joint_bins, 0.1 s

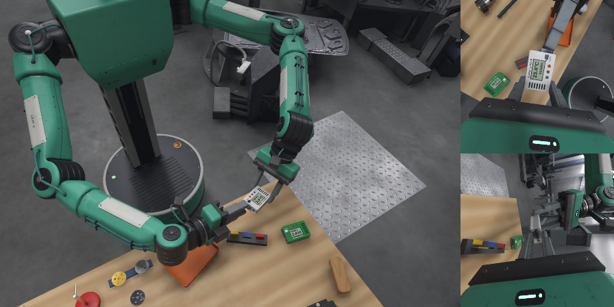R joints 62 18 -53 55 126 -65 9, 762 -5 151, 1 97 -22, -6 22 97, 18. L joints 91 26 -95 69 110 -62 142, 753 77 139, 11 -46 -88, -97 -24 0, 49. Torso joints 637. Camera 1021 -269 854, -48 39 -79, 60 80 4

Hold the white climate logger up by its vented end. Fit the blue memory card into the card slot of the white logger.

128 130 129 129 128 126 128 42 128 128 128 128 128 128 128 91 128
